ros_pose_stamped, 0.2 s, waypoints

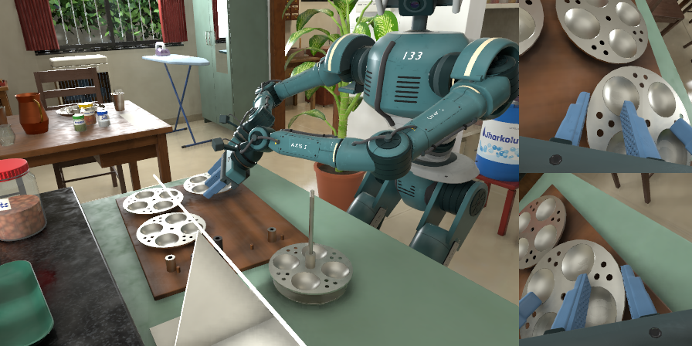R 515 -287 846, 70 -22 -68, -51 -82 -26, 36. L 579 -181 845, 52 -51 -69, -48 -84 26, 36. Base. Camera 953 691 1270, -48 -79 -38, -85 53 -3
right_pose: {position: {x: 0.5155, y: -0.2872, z: 0.8456}, orientation: {x: -0.867, y: 0.300, z: -0.398, w: 0.011}}
right_gripper: {position: 0.0360}
left_pose: {position: {x: 0.5791, y: -0.1805, z: 0.8450}, orientation: {x: 0.899, y: -0.188, z: 0.333, w: 0.215}}
left_gripper: {position: 0.0363}
base: {forward: 0.0000, left: 0.0000, turn_left: 0.000}

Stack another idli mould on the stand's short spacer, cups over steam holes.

right_pose: {position: {x: 0.5236, y: -0.2538, z: 0.8961}, orientation: {x: -0.867, y: 0.295, z: -0.400, w: 0.024}}
right_gripper: {position: 0.0346}
left_pose: {position: {x: 0.5734, y: -0.1565, z: 0.8951}, orientation: {x: 0.897, y: -0.189, z: 0.330, w: 0.226}}
left_gripper: {position: 0.0347}
base: {forward: -0.0006, left: 0.0003, turn_left: 0.000}
